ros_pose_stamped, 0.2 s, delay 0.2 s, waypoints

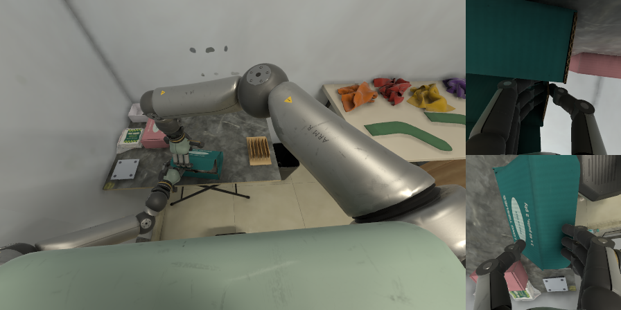R 511 167 172, 8 -2 -100, -98 19 -9, 60, tips 0 -39 145, 23 38 146, 0 38 146, -23 37 146. L 541 239 94, 95 -15 -27, 14 99 -5, 2, tips 0 14 145, 23 -5 145, 0 -5 146, -23 -5 146. Camera 124 -2 753, 54 -4 -84, -8 -100 0
right_pose: {position: {x: 0.5115, y: 0.1667, z: 0.1719}, orientation: {x: -0.635, y: 0.771, z: -0.033, w: 0.027}}
right_gripper: {position: 0.0596}
right_thumb: {thumb_x: 0.0000, thumb_y: -0.0391, thumb_z: 0.1447}
right_index: {index_x: 0.0230, index_y: 0.0381, index_z: 0.1464}
right_middle: {middle_x: 0.0000, middle_y: 0.0382, middle_z: 0.1464}
right_ring: {ring_x: -0.0230, ring_y: 0.0375, ring_z: 0.1463}
left_pose: {position: {x: 0.5414, y: 0.2390, z: 0.0938}, orientation: {x: 0.043, y: 0.795, z: -0.061, w: 0.602}}
left_gripper: {position: 0.0017}
left_thumb: {thumb_x: 0.0000, thumb_y: 0.0144, thumb_z: 0.1446}
left_index: {index_x: 0.0230, index_y: -0.0051, index_z: 0.1453}
left_middle: {middle_x: 0.0000, middle_y: -0.0050, middle_z: 0.1464}
left_ring: {ring_x: -0.0230, ring_y: -0.0055, ring_z: 0.1462}

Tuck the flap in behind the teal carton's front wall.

right_pose: {position: {x: 0.5116, y: 0.1667, z: 0.1719}, orientation: {x: -0.635, y: 0.771, z: -0.033, w: 0.028}}
right_gripper: {position: 0.0602}
right_index: {index_x: 0.0230, index_y: 0.0379, index_z: 0.1465}
right_middle: {middle_x: 0.0000, middle_y: 0.0375, middle_z: 0.1465}
right_ring: {ring_x: -0.0230, ring_y: 0.0385, ring_z: 0.1463}
left_pose: {position: {x: 0.5124, y: 0.2513, z: 0.1038}, orientation: {x: 0.042, y: 0.797, z: -0.062, w: 0.600}}
left_gripper: {position: 0.0281}
left_thumb: {thumb_x: 0.0000, thumb_y: 0.0292, thumb_z: 0.1437}
left_index: {index_x: 0.0230, index_y: -0.0197, index_z: 0.1463}
left_middle: {middle_x: 0.0000, middle_y: -0.0205, middle_z: 0.1463}
left_ring: {ring_x: -0.0230, ring_y: -0.0254, ring_z: 0.1452}
